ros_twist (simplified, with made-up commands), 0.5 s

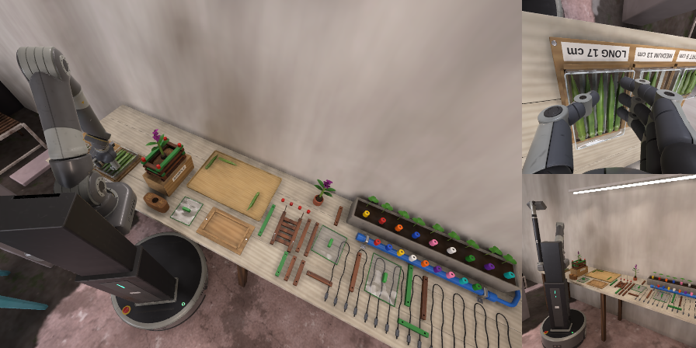R 453 168 73, 19 30 -93, 49 79 36, 32, tips 0 -29 176, 30 27 178, 0 27 178, -30 26 178. Base. Camera -421 -517 1139, 57 -11 -81, -10 -99 6

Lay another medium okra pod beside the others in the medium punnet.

twist: {linear: {x: 0.012, y: -0.012, z: 0.038}, angular: {x: 0.00, y: 0.00, z: 0.00}}
gripper: {position: 0.026}
thumb: {thumb_x: 0.000, thumb_y: 0.008, thumb_z: -0.001}
index: {index_x: 0.000, index_y: -0.005, index_z: 0.000}
middle: {middle_x: 0.000, middle_y: -0.007, middle_z: 0.000}
ring: {ring_x: 0.000, ring_y: -0.005, ring_z: 0.000}
cmd_vel: {linear: {x: 0.000, y: 0.000}, angular: {z: 0.000}}
